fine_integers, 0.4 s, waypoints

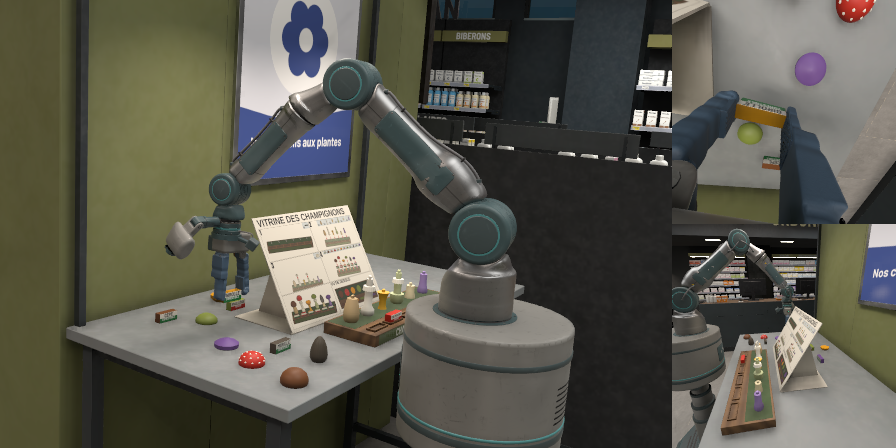R 613 87 102, 1 6 -100, 21 98 6, 55. Base. Camera -337 1403 569, 44 -88 -17, -89 -46 7
61285,8696,10236,3388,31212,877,5466,0,0,0

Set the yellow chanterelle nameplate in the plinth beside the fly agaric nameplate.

46551,5445,11748,6511,30812,807,4479,3,-2,0
